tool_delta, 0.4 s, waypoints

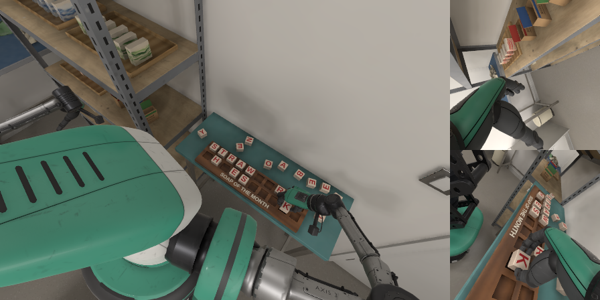R 293 824 241, 1 100 3, -79 -1 61, 31, tips 15 22 124, 24 68 126, 6 69 125, -10 43 56, -22 41 51. L -587 659 522, -69 70 -20, 1 -27 -96, 96, tips 15 12 123, 21 -106 124, 4 -106 125, -13 -107 122, -28 -104 102. Base. Camera 879, 4 85 52, 100 -5 0

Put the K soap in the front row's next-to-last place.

R500500513498498500485t501514497i499492498m500494498r500499500l500500500 L500500500 B500500500
